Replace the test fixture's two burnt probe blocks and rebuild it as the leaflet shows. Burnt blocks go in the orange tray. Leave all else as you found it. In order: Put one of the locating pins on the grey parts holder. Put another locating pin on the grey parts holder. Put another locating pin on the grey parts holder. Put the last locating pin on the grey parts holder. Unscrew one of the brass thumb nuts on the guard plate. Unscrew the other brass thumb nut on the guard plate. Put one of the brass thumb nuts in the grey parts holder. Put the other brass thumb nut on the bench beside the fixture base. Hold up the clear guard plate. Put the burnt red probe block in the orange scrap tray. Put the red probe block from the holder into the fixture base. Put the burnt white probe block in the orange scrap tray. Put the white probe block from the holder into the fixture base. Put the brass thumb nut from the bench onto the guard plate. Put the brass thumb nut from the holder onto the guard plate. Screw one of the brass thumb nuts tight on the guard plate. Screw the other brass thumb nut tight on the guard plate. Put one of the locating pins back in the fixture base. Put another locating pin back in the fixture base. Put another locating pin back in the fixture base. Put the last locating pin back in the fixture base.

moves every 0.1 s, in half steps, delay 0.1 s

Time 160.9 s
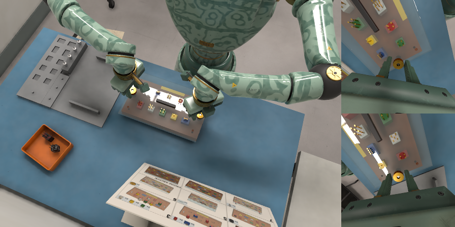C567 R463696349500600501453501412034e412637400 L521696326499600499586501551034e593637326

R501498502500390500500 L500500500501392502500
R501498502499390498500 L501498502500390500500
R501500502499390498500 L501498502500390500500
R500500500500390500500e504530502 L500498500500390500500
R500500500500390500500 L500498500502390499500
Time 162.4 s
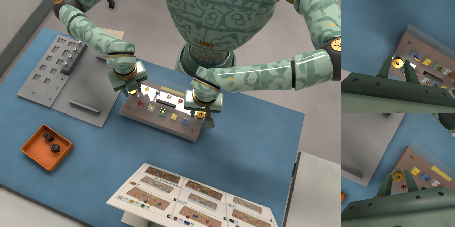C567 R463696349500600500591500541034e415653402 L521696326500600500401500513034e589616328

hold
hold
R501500502
R501500502500524500500 L498500501501524502500
R501500502500568500500 L498500501501570502500
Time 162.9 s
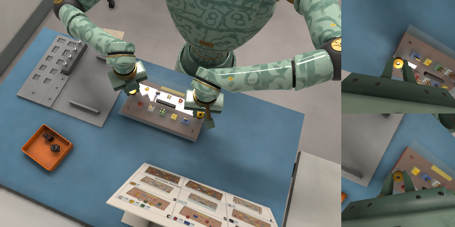C567 R463696349500600500591500541025e415653402 L521696326500600499401500513024e589616328

R501500502501600502500 L497500502500600500500
R501500502501610502500 L497500502500610500500
R501500502500612500500e496480498 L497498502501612502500
R501500502500610500500 L497498502501612502500
R501500502501610502500 L497498502498612501500
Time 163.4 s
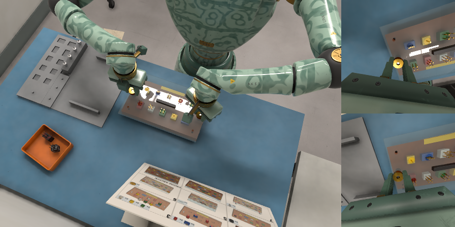C567 R463696349500600500590500457025e413647401 L521696326500600500445500584024e591624326

R501500502501610502500 L497498502498612501500
R501498502500610500500 L495498503500612500500
R501498502500610500500 L495498503500612500500
R500498500500610500500 L495498503501610502500
R500498500500610500500 L496498505501610502500
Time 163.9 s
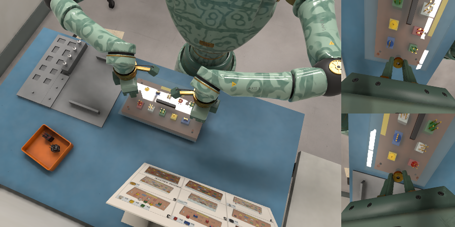C567 R463696349500600500508500400024e412640401 L522696326500600500545500589024e593633326

R500498500501610502500 L496498505500612503500
R500498503501610502500 L496498505500614503500
R500498503500610500500 L496498505500612500500
R500498503500610500500 L496498505500612500500
R500498503500610500500 L496498505500612500500
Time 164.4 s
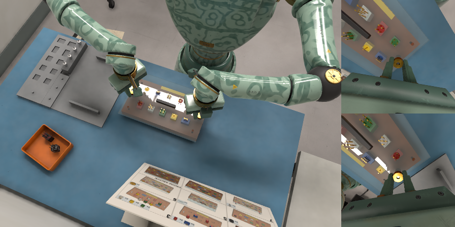C567 R463696349500600501412500452024e412633400 L522696326500600500600500495024e593643327

R501498502501610502500 L496496505500612500500
R501498502501608502500 L496496505501612502500
R502498503500608500500 L496496505501612502500
R502498503500610500500 L496496505500612503500e494538509
R502498503501610502500 L496496505500612503500
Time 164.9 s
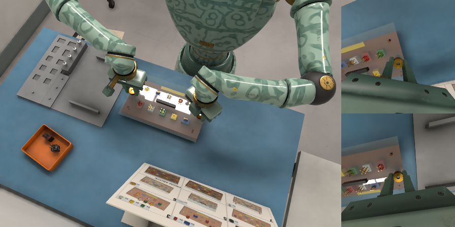C567 R463696349500600501410500543024e413628399 L522696326500600500555500416024e593649328

R502498503501610502500 L496496505498612501500
R502498503501610502500 L496496505500610500500
R502498503500584500500 L496496505501586502500
R504498502500540500500 L496496505501542502500e495520506
hold
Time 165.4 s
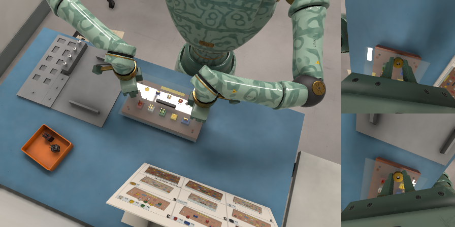C567 R463696349500600500488500599024e414621399 L522696326500600500459500409024e591658330

hold
L496496505501502502500
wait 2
R504498502500498500514 L496496505501500502514
R504498502500498500511 L496496505501500502511
hold
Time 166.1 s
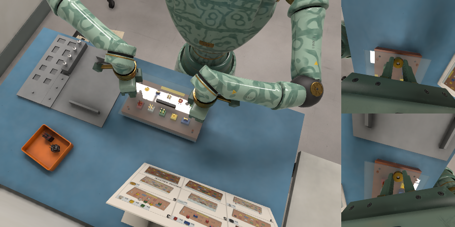C567 R463696349500600501490499599030e414621399 L522696326500600500458500409024e591659330

hold
R500498500500474500500 L500498500500476500500
R500498500500430500500 L500498500500432500500
R500498500499400498500 L500500500500400500500
R498500501499392498500 L501500502500392500500
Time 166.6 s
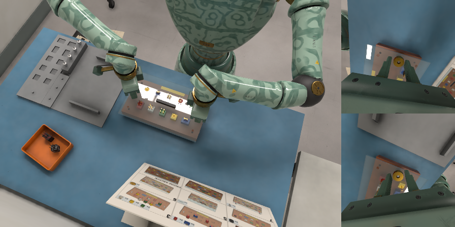C567 R463696349500600501465499594035e414622399 L521696326500600500480500402035e591656330

R500500503500392500500 L501498502501390502500
R501500502500390500500 L500498500501390502500
R500498500500390500500 L500498500500392500500e504474495
R500500500500390500500e497530502 L501498502500392500500
R501500502500390500500 L501498502500390500500
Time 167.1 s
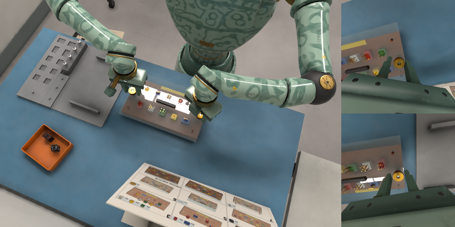C567 R463696349500600501402500517035e413629400 L521696326499600500575500433035e593647327

R501500502500392500500 L500498500503390500500
R500498500500392500500 L502498499503390500500
R500498500499390498500 L503500500500390500500
R500500500499390498500 L501498502500392500500
R500500503500390500500 L500498503500390500500
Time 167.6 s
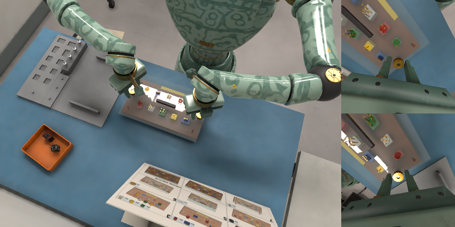C567 R463696349500600501436501424035e412636400 L521696326499600500595501532035e593639326

R500498503500390500500 L500498500502390499500
R501498502499390498500 L500498500503392500500
R500500500499390498500 L501498502501392502500
R500500500500390500500 L501500502500390500500
R501500502498392501500 L500500500500390500500
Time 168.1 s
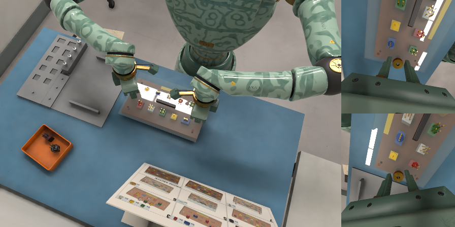C567 R463696349500600501534501406035e413642401 L521696326499600500521500598035e593630326

R501500502499392498500 L500498500500390500500
R501498502499390498500 L501498502502390499500
R500498500500390500500 L501498502501390502500
R500500500500390500500e508532501 L501498502501390502500
R501500502499390498500 L501498502501392502500e493476505
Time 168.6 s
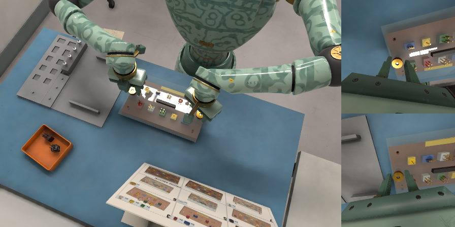C567 R463696349500600501598500483035e414648401 L521696326500600499425500566035e590621327

R500500503499392498500 L500498500500392500500
R500500500500390500500 L501500502500390500500
R500500500500416500500 L502498499500416500500
R501500502500460500500 L501498502501460502500
R501498502
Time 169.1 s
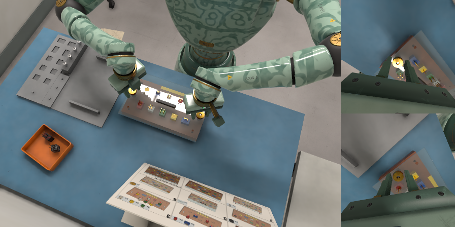C567 R463696349500600501570499572035e416656401 L521696326500600499403500476035e588613329

L500500500500500500500
hold
hold
R500498500500500500465 L501498502500500500465
hold
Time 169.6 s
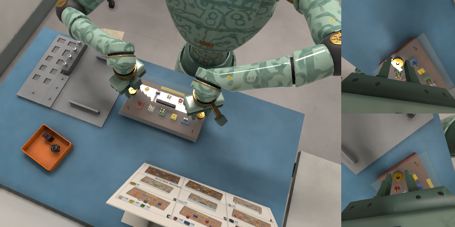C567 R463696349500600501567499574035e416656401 L521696326499600500404499472035e588613329

hold
hold
hold
hold
hold
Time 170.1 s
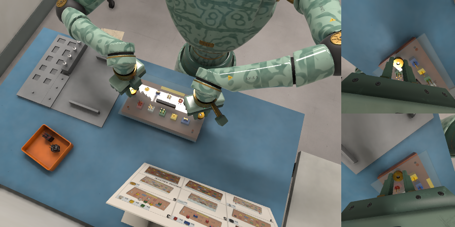C567 R463696349500600501567499574024e416656401 L521696326500600500404499471024e588613329

hold
R500500503500524500500 L498498501500526500500
R501500502498570501500 L498498501500570500500
R501500502498600501500 L498498501500600500500
R501500502500608500500 L498498501498610501500
R501500502501610502500 L498498501498610501500
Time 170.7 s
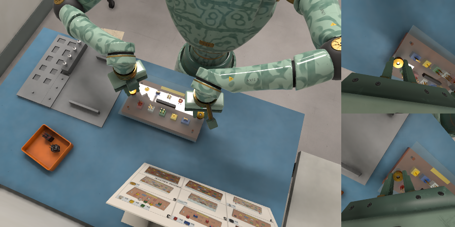C567 R463696349500600500593500538024e415652401 L521696326500600500401500516024e589617328

R501500502501610502500 L497498502500610500500
R501500502501610502500e496482498 L497498502500612500500
R501500502501610502500 L497498502498612501500
R501498502501608502500 L497498502498612501500
R501498502501610502500 L495496503498612501500
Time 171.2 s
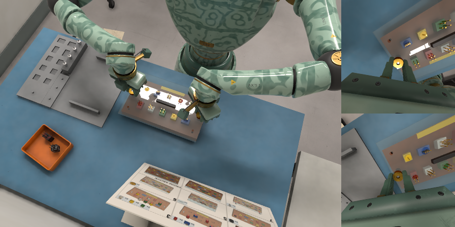C567 R463696349500600501579500439024e413646401 L522696326500600500464500593024e592626326

R501498502501610502500 L495496503498612501500
R501498502501608502500 L495496503498610501500
R501498502500610500500 L495496503498612501500
R501498502500610500500 L495496503500612500500
R501498502500610500500 L496496505501612502500
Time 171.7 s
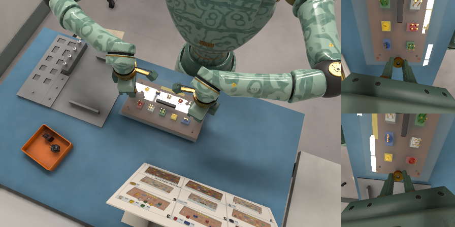C567 R463696349500600500487500401024e412639401 L522696326500600500563500578024e593635326

R501498502500610500500 L496496505501612502500
R501498502501610502500 L496496505500612503500
R501498502501610502500 L496496505500612503500
R501498502500610500500 L496496505501612502500
R501498502500610500500 L496496505500612500500
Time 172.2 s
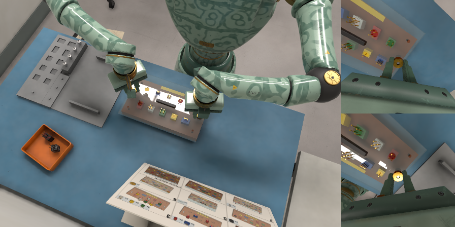C567 R463696349500600501408500462024e412633400 L522696326500600500599500485024e593643327

R501498502500610500500 L496496505500610500500
R501498502501610502500 L496496505500612500500e496536508
R501498502501610502500 L496494505500612503500
R501498502501608502500 L496494505500612503500
R501498502501608502500 L496494505500612500500
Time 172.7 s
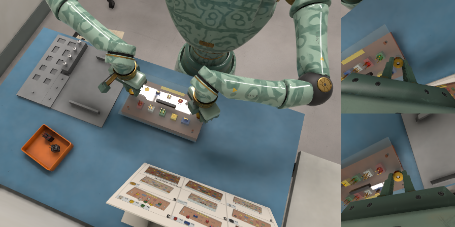C567 R463696349500600501428500569024e413625399 L521696326500600500527500404024e592653329

R501498502501610502500 L496494505500612500500
R501498502501586502500 L496494505500586503500
R501498502501542502500 L498494504500542503500e495518506
hold
hold
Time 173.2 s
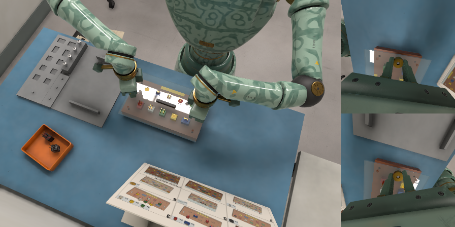C567 R463696349500600500489500599024e414621399 L521696326500600500458500409024e591658330

R501498502500498500515 L498494504501502502515
R501498502500498500511 L498494504501502502511
hold
hold
R500498500500492500500 L500500500500492500500
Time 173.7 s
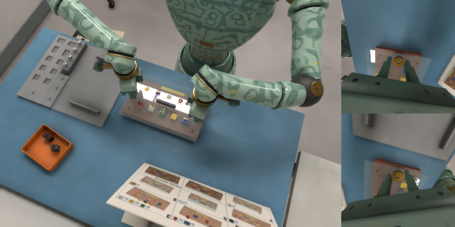C567 R463696349500600500489500599035e414621399 L521696326499600500457500410035e591658330

R500498500500454500500 L500500500500454500500
R501498502500412500500 L501498502500412500500
R500500503500394500500 L501498502500394500500
R498500501500390500500 L500500500500390500500
R500500500499390498500 L500500500500390500500
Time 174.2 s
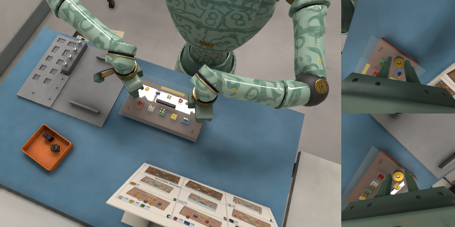C567 R463696349500600501438499579035e414624399 L521696326499600500511500401035e592653329

R501498502499390498500 L501498502501390502500e504474495
R501498502500392500500 L501498502501392502500
R501500502500390500500 L501498502502390499500
R500500500500390500500e497530502 L500498500502390499500
R500498500500390500500 L500498500501390502500
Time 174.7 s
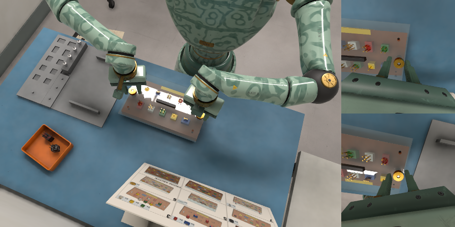C567 R463696349500600501401500486035e413631400 L521696326500600500592500460035e593645327

R501498502500390500500 L501500502501390502500
R501500502499390498500 L501498502500392500500
R498500501499390498500 L501498502502392499500
R498500501500392500500 L500498500502390499500
R500500500500392500500 L500498500500390500500
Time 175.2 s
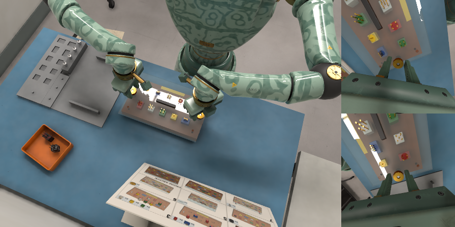C567 R463696349500600501463501407035e412638401 L521696326500600500581501559035e593636326

R501498502499390498500 L501498502500390500500
R501498502499390498500 L501498502501390502500
R500500500498390501500 L500498500501390502500
R500500500498390501500 L500500500500390500500
R501498502499390498500 L501500502500390500500
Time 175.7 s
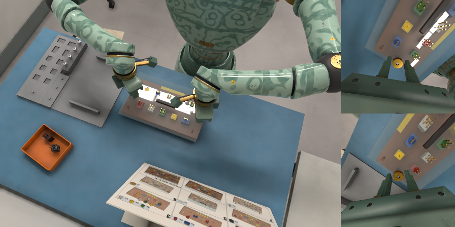C567 R463696349500600501561501421035e413644401 L521696326499600500489500599035e592627326

R501498502499390498500 L501498502501392502500
R501500502500392500500 L501498502501392502500
R500500500500390500500e508532501 L500498500502390499500
R500500500500390500500 L500498500502390499500
R500500503499392498500 L501498502501390502500e492474506
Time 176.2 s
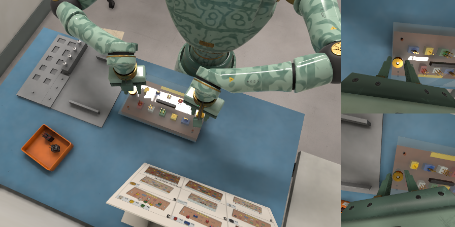C567 R463696349500600501599500514035e414651401 L521696326500600500408500540035e589618327

R501498502499398498500 L501498502500398503500
R500498500500438500500 L501498502500438500500
R500500500500478500500
L500500500500498500500
hold
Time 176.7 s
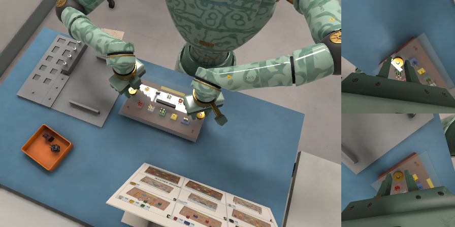C567 R463696349500600501566499575035e416656402 L521696326500600500404500472035e587612329

R501498502500502500465 L503498500500500500465
L501498502
hold
hold
R501498502500508500500 L498500501500508500500
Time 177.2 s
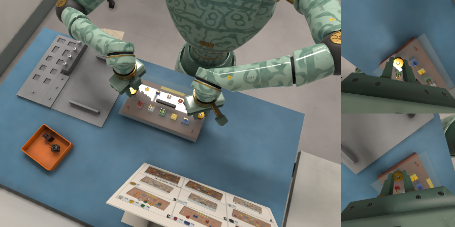C567 R463696349500600501567499575024e416656402 L521696326500600500404500471024e587612329

R501498502501546502500 L498500501500548500500
R501498502501588502500 L498500501498588501500
R501498502501608502500 L498498501498608501500
R501498502501610502500 L498498501500612500500
R501498502501608502500 L497498502500612500500
